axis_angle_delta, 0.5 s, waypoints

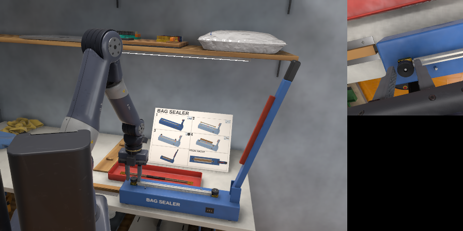R 271 -222 100, -1 0 -100, -40 -92 0, 35. Base. Camera -655 -75 685, 90 -30 -32, -30 -95 5

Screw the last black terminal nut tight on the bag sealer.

position: 0.1 0.0 0.0; rotation: 0.01 -0.01 1.00 63.9
base: 0.0 0.0 0.0
